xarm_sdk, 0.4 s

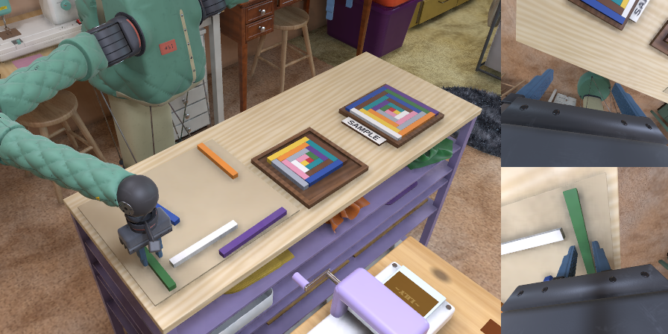R 743 -663 42, 0 0 -100, -19 -98 0, 29. L 630 301 291, 0 0 -100, 0 -100 0, 110. Camera 1384 -1063 983, -47 57 -67, 77 64 0
right.set_servo_cartesian([742.8, -663.4, 41.7, -179.8, 0.2, -11.2])
right.set_gripper_position(226)
left.set_servo_cartesian([629.9, 300.6, 290.7, -180.0, 0.0, 0.1])
left.set_gripper_position(850)

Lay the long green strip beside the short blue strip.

right.set_servo_cartesian([742.6, -663.0, 29.6, -179.9, 0.0, -11.2])
left.set_servo_cartesian([629.6, 301.1, 290.9, -180.0, 0.0, 0.1])
